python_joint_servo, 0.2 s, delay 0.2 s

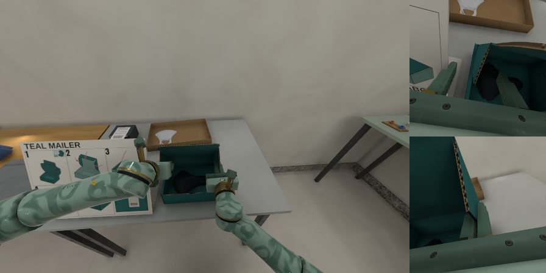R joints 7 15 -37 115 -42 -61 82, 514 -145 885, 99 -12 -12, -12 -99 1, 2. L joints 71 32 -79 124 57 -107 110, 508 76 931, 70 -11 -70, -16 -99 0, 70. Torso joints 293. Base. Head -12 40. Camera 167 -17 1338, 75 -16 -64, -21 -98 0
right.servo_j([0.126, 0.256, -0.648, 2.011, -0.736, -1.067, 1.431])
right.gripper.move(0.002)
left.servo_j([1.237, 0.563, -1.387, 2.170, 0.999, -1.874, 1.921])
left.gripper.move(0.070)
torso.move(0.293)
base.move(0.000, 0.000, 0.000)
head.move(-0.209, 0.698)

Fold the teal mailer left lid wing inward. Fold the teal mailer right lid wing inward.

right.servo_j([0.126, 0.255, -0.647, 2.008, -0.739, -1.066, 1.436])
right.gripper.move(0.000)
left.servo_j([1.265, 0.572, -1.365, 2.252, 1.116, -1.989, 1.973])
